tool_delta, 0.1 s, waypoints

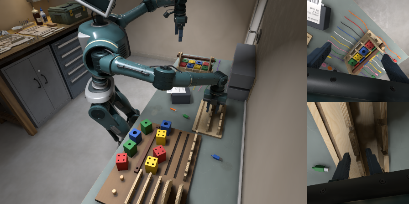R 297 702 742, 0 100 0, 93 0 -38, 34. L 142 436 1148, 0 100 0, -8 0 100, 110. Base. Camera 1599, -2 65 76, 100 3 0

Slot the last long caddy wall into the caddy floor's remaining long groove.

R498499476500500500486 L500500500 B500500500
